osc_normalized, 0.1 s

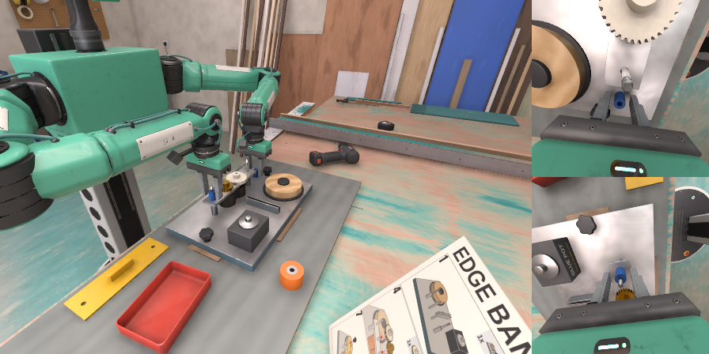R 474 -35 913, 0 0 -100, -100 0 0, 36. L 469 204 859, 0 0 -100, -100 1 0, 35. Base. Camera 891 -487 1317, -41 75 -51, 88 48 -1

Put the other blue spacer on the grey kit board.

[0.000, 0.000, 0.000, 0.000, 0.000, 0.000, 0.99, 0.000, 0.000, 0.000, 0.000, 0.000, 0.000, 0.37, 0.000, 0.000, 0.000]
